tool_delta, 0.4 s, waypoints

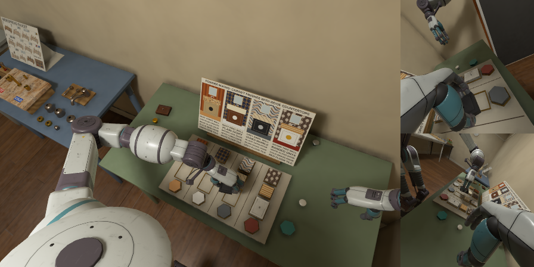R 411 942 235, 0 100 -1, -83 1 55, 70, tips 22 12 153, 34 103 155, 9 103 154. L -19 1050 376, 0 100 1, -96 0 27, 52, tips 21 -22 153, 34 -94 155, 9 -94 155. Base. Camera 1143, -11 84 53, 99 13 0

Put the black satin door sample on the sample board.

R500500499500500500501i500501500m500500500 L524477515501500526485t503468493i499515497m499514496 B499499500
